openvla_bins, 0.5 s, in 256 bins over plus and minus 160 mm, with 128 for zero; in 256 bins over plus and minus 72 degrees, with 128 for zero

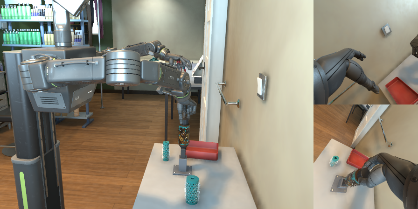R 110 64 1114, -1 97 23, 48 -20 85, 24, tips 14 21 104, 20 57 105, 5 59 105, -8 34 51, -17 34 46. L 118 -159 1332, 32 94 -10, -85 34 41, 81, tips 13 11 103, 20 -89 104, 5 -89 105, -8 -34 56, -18 -33 50. Base. Camera 573, 1 -97 -25

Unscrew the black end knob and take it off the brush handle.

128 128 128 129 84 116 78 128 112 133 129 136 130 128 138 131 128 128 128 127 128 128 128 128 128 128 128 128 255 128 128 128 128 128 128 128 128 128 128 128 128 128 128 128 128 128 128
